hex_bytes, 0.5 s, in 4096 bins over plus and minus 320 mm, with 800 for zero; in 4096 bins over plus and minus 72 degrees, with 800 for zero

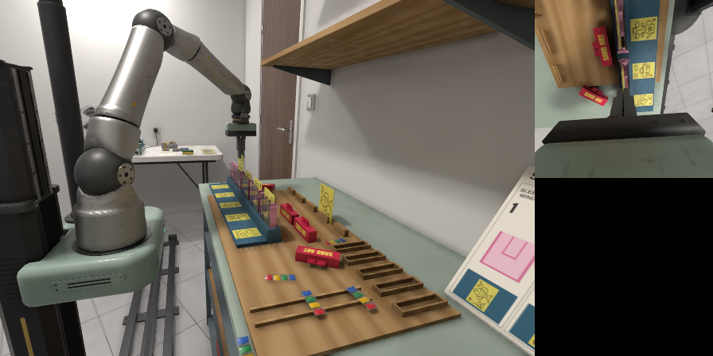R -98 183 1035, 0 100 -1, -95 0 -32, 0. Base. Camera 364, 1 26 97, 100 -3 0

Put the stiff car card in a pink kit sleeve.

8007FF8F9800800800FF3800800800
